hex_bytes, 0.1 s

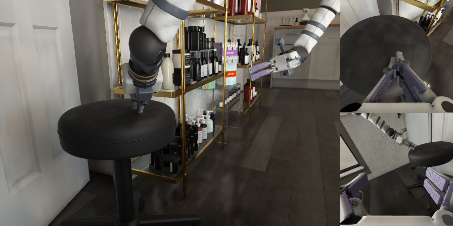R 317 92 851, -70 15 -70, -65 28 71, 120. L -89 149 662, -21 64 74, 96 0 27, 0. Camera 712, -1 26 97, 100 3 0

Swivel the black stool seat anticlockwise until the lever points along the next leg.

8008008008008008000008108367FF800800800FF7
